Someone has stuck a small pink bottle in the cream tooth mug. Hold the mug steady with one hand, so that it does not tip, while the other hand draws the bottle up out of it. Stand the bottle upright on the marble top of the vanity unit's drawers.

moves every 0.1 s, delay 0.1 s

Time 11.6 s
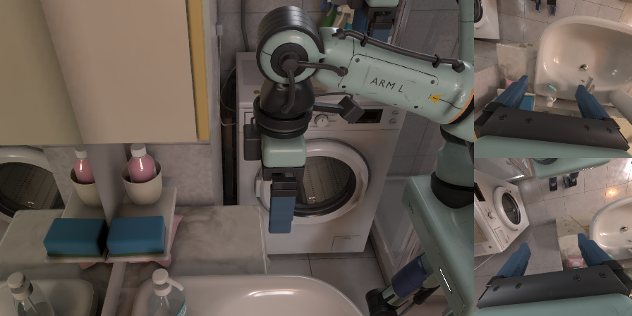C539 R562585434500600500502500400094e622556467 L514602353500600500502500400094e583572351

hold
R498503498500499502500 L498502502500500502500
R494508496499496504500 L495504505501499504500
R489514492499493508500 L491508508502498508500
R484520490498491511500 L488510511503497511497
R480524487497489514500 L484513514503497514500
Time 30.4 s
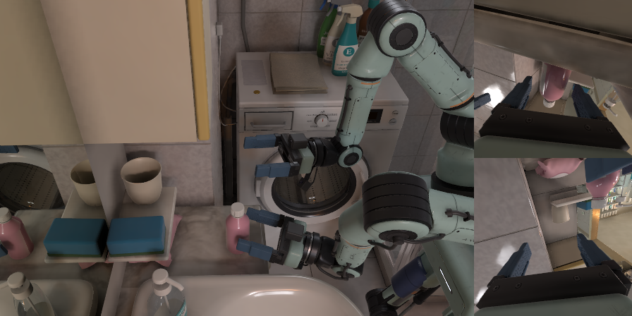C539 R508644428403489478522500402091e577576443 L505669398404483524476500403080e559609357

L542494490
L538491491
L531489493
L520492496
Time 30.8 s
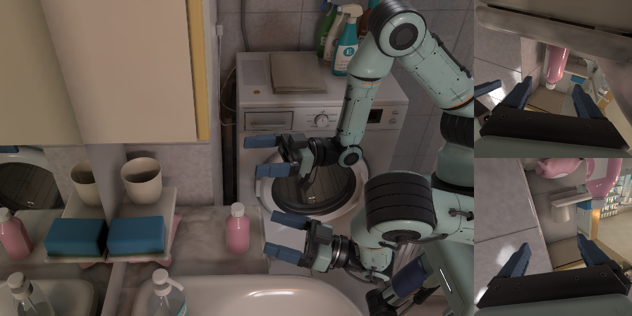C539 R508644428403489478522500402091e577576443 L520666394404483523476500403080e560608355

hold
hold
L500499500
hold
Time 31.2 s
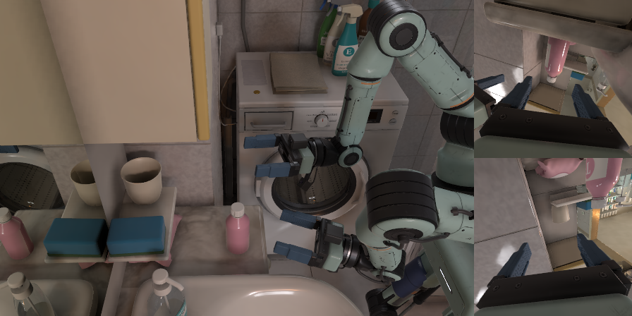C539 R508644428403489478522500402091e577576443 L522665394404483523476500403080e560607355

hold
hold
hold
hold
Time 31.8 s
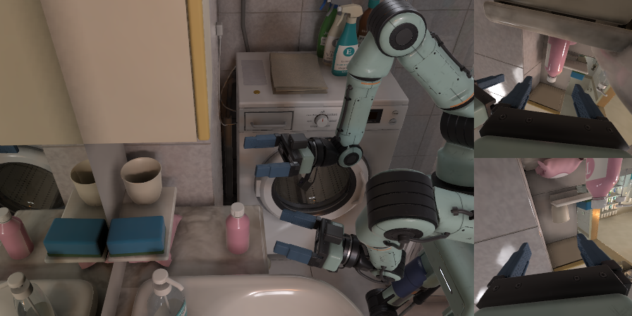C539 R508644428403489478522500402091e577576443 L522665394404483523476500403080e560607355

hold
hold
hold
hold
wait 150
done
